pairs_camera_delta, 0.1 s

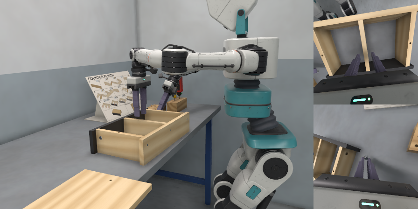R 15 34 1481, -42 89 -17, 27 30 92, 12. L -75 37 1172, 2 98 21, -48 20 -85, 44. Base. Camera 420, -3 -98 -21

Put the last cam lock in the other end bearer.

R: position x=+0 y=+1 z=-3 rotation rx=+3.2 ry=-12.5 rz=+7.4 grip=-12 | L: position x=+0 y=+0 z=+0 rotation rx=+0.0 ry=+0.0 rz=-0.5 | base forward=+0 left=+0 turn_left=+0.0
